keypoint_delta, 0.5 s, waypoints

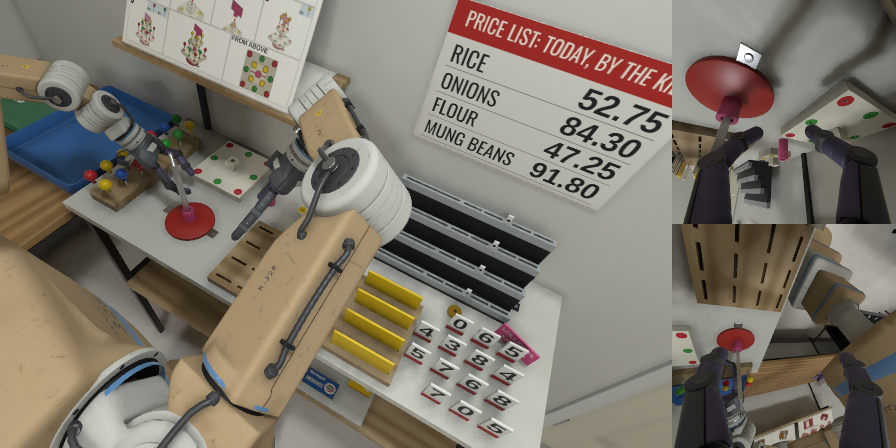R -98 554 462, -57 80 -17, -16 -31 -94, 126, tips 0 -74 146, 0 74 147. L -294 694 667, 59 81 4, -9 2 100, 48, tips 0 33 146, 0 -32 147. Base. Camera 1617, 9 77 63, 99 -12 0

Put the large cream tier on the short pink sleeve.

R500500500 L563494521430500565510500588t500500500i500500500 B500500500
